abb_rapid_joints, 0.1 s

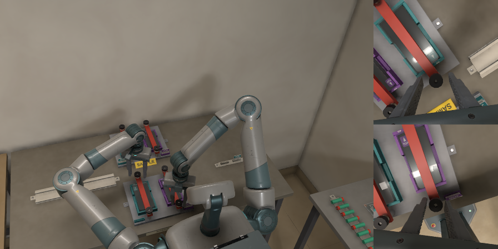R joints 140 12 -116 133 126 -52 129, 351 -17 71, 0 0 -100, -54 -84 0, 41. L joints 99 28 -83 102 100 -100 -137, 577 99 72, 0 0 -100, 53 85 0, 60. Torso joints 507. Base. Camera -544 415 1379, 68 -34 -65, -41 -91 5
T_ROB_R: MoveAbsJ [140.4,11.8,-115.7,132.5,125.9,-52.4,128.9], vmax, fine, tool0;
T_ROB_R: g_MoveTo 41.0;
T_ROB_L: MoveAbsJ [99.3,27.8,-82.6,101.8,100.3,-99.8,-136.6], vmax, fine, tool0;
T_ROB_L: g_MoveTo 60.0;
Set_torso [506.8];
Set_base [0.0,0.0,0.0];

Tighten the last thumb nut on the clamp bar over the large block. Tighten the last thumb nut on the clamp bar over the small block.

T_ROB_R: MoveAbsJ [140.6,12.0,-115.3,132.2,126.6,-53.0,128.6], vmax, fine, tool0;
T_ROB_L: MoveAbsJ [99.6,27.9,-82.4,101.6,100.6,-100.1,-136.8], vmax, fine, tool0;
